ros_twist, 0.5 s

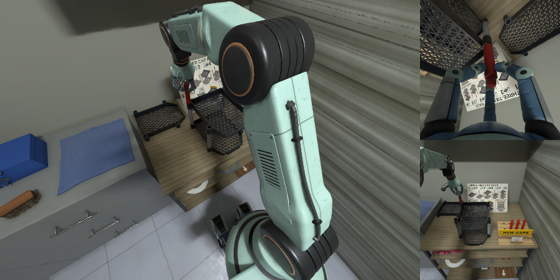R 616 60 290, 27 -8 -96, 86 47 20, 18, tips 0 -17 147, 16 9 147, -14 8 146. Base. Camera 41 182 691, 53 -22 -82, -39 -92 0

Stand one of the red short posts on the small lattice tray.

twist: {linear: {x: 0.000, y: 0.000, z: 0.000}, angular: {x: 0.00, y: 0.00, z: 0.00}}
gripper: {position: 0.027}
thumb: {thumb_x: 0.000, thumb_y: -0.027, thumb_z: 0.008}
index: {index_x: 0.031, index_y: 0.022, index_z: 0.014}
middle: {middle_x: -0.026, middle_y: 0.015, middle_z: 0.011}
cmd_vel: {linear: {x: 0.000, y: 0.000}, angular: {z: 0.000}}
